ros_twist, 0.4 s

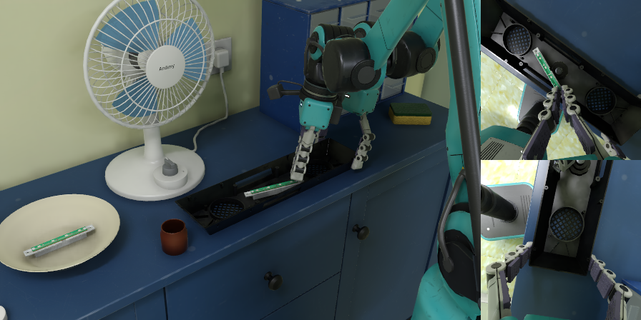R 406 -290 23, 8 23 -97, 95 -32 0, 100. L 425 -140 55, 13 13 -98, 49 -87 -5, 5. Camera 37 644 599, 48 -71 -52, -83 -56 0

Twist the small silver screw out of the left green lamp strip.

right_twist: {linear: {x: 0.000, y: 0.000, z: 0.000}, angular: {x: 0.00, y: 0.00, z: 0.00}}
right_gripper: {position: 0.096}
left_twist: {linear: {x: 0.001, y: 0.001, z: 0.005}, angular: {x: 0.00, y: 0.00, z: 0.00}}
left_gripper: {position: 0.000}
